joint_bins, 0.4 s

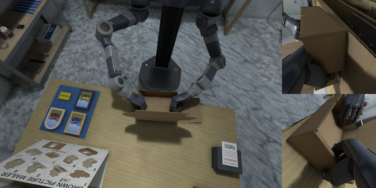R joints 27 97 -113 53 -30 50 78, 656 -113 831, 42 5 -91, -12 99 0, 27, tips 15 28 124, 21 72 125, 4 70 125, -12 66 122, -28 69 109. L joints 42 49 -61 87 66 -52 -88, 631 122 829, 79 -1 -62, 1 100 -1, 0, tips 16 -39 124, 21 -53 125, 5 -52 124, -13 -50 122, -28 -51 109. Torso joints 440. Base. Camera 898 -28 1668, -38 -9 -92, -19 98 -2

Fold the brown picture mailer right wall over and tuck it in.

130 129 129 127 129 131 127 18 128 132 127 127 124 127 128 125 128 128 127 128 128 127 128 128 128 128 128 128 128 128 0 128 128 128 128 128 128 128 128 128 128 128 128 128 128 128 128 128 128 128
